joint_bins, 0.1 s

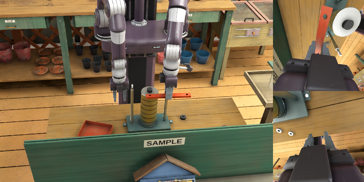R joints -12 10 79 89 6 2 5, 289 -139 84, 0 0 -100, 1 -100 0, 40. L joints -15 34 16 90 0 39 -77, 484 74 250, 2 0 -100, -100 4 -2, 23. Torso joints 829. Base. Camera 1605 -217 1168, -78 10 -62, 11 99 2

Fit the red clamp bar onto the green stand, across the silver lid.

128 128 128 128 128 128 128 107 121 126 125 126 128 135 137 34 128 128 128 128
